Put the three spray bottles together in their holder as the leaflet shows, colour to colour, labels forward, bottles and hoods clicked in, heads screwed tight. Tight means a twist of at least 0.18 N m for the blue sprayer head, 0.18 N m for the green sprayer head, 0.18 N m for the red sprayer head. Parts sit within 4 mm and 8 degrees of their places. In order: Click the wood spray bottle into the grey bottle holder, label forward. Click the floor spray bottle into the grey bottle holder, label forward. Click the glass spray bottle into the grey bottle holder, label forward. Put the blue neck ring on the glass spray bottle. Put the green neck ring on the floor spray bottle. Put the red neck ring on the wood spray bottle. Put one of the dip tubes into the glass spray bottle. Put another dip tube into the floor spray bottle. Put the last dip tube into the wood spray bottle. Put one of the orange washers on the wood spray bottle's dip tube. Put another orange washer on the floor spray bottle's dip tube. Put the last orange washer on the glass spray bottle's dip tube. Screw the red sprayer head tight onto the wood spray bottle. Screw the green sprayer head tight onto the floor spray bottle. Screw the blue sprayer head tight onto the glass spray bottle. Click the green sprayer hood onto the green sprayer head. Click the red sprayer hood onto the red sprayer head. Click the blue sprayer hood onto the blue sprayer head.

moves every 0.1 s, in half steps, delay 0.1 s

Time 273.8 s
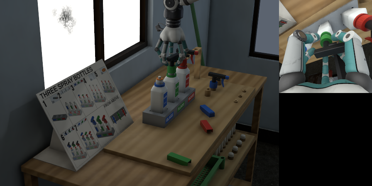C523 R533658702500600500595500469058t500463647i535489646m522530647r478530646l465489646e616560655

R502454501500450500500
R504474501499416497500
R502488501499402497500
R502496501500398500500
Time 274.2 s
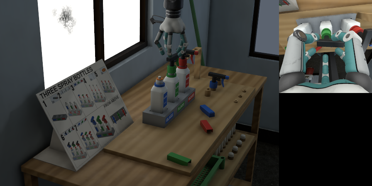C523 R533649702501600500597499525058t500463647i535489646m522530647r478530646l465489646e618558654

R504498501499398502500
R504498501500398500500
R502498501500398500500
R502498501500398500500
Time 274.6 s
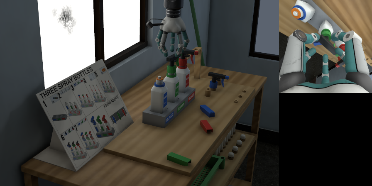C523 R533649702500600500559500581058t500463647i535489646m522530647r478530646l465489646e618558654

R504498501500398500500
R504498501500400500500
R502498501500400500500
R502498501500398500500
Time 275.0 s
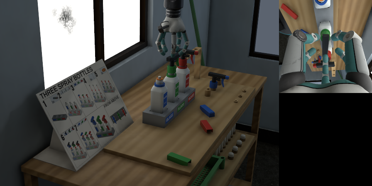C523 R533649702500600500486500599058t500463647i535489646m522530647r478530646l465489646e619558654

R502498501498398499500
R502498501500398500500
R502498501500398500500
R504498499500398500500
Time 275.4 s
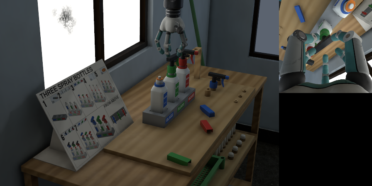C523 R532649702500600500420500560058t500463647i535489646m522530647r478530646l465489646e618558654

R504498499500398500500
R502498501500398500500
R502498501500398500500
R502498501500400500500
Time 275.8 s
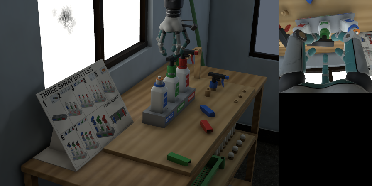C523 R533649702500600500403500476058t500463647i535489646m522530647r478530646l465489646e618558654

R504498501500400500500
R504498501500398500500
R502498501500398500500
R503498499500398500500
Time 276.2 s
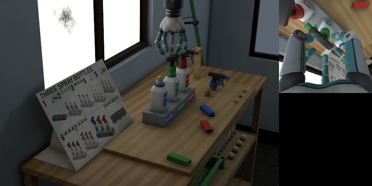C523 R533649702500600500440500420058t500463647i535489646m522530647r478530646l465489646e618558654

R503500499500400500500
R502506501500430500500
R502514501500466500500
R504532501500488500500
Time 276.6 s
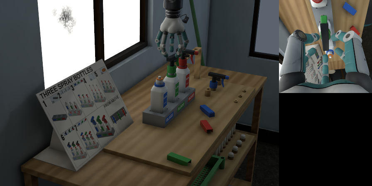C523 R532650702501600500496500400058t500463647i535489646m522530647r478530646l465489646e618558654

R504552501
R505558504499500502500
R507552504t500501500i499500500m499499500
R506534506t500505500i496501500m497496500r502497500l503501500
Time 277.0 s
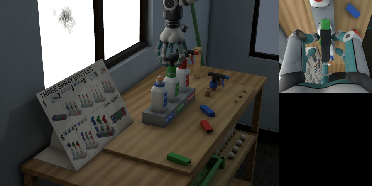C523 R533661702500600500500500400058t500463647i535489646m522530647r478530646l465489646e616561656

R507518504t500508500i493502500m495494500r505494500l507502500
R505508504t500510500i490503500m494492500r506492500l510503500
R502504501t500511500i489503500m494491500r507491500l511504500
Rt500511500i489504500m493490500r507490500l511504500
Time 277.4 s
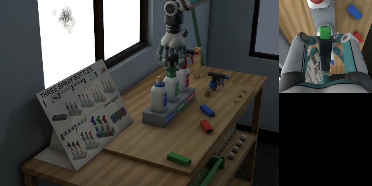C523 R534666703500600500499500400041t500472647i527491647m517523647r483524647l472491646e615562657

Rt500511500i489504500m493491500r502497500l511504500
Rt500501498i498501498m498497497r502497497l502501498
R504502501t500505495i493502494m494492493r506492494l507502494
R504502501500502500500t500506495i491503493m493490492r508489493l510503493
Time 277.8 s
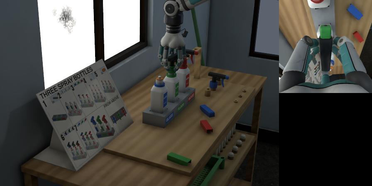C523 R533666703500600500499500400033t500477647i522493647m514520648r484521647l477493647e615562657

R504498501500536500500i492503495m494492494r507491495l508503495
R504498501502578501500m494492495l508503496
R504498501502598501500t500507496i491504495m493491494r507490494l510503495
R502498501500604500500t500508496i489504494m491489493r508488493l511503494
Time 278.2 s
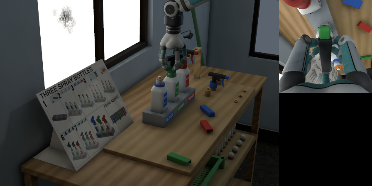C523 R533666703500600500462500408032t500478646i521493646m514519646r485521646l478493646e615562657

R502498501500604500500i488504494r508487493l512503494
R503496503500604500500
R503496503500604500500r508488494
R503498503499604502500
